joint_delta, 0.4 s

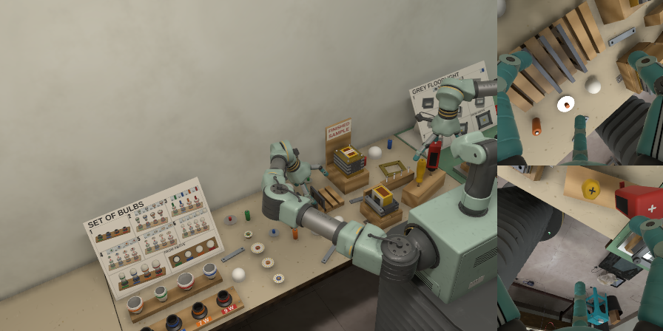R joints 131 56 -115 121 -100 107 -64, 391 -279 274, 0 0 -100, -1 -100 0, 142, tips 0 -112 126, 62 35 146, -61 35 146. L joints 94 30 -103 68 -81 78 -82, 610 118 142, -1 -47 -88, 0 -88 47, 123, tips 0 70 147, 60 -35 146, -60 -35 147. Torso joints 347. Base. Camera -520 795 1344, 72 -28 -63, -44 -89 -12

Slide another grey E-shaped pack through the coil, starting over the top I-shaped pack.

R501501500501500500501500t500500501i500500500m500500500 L451474515407521495422501t500500500i500500501m500500500 B500500500
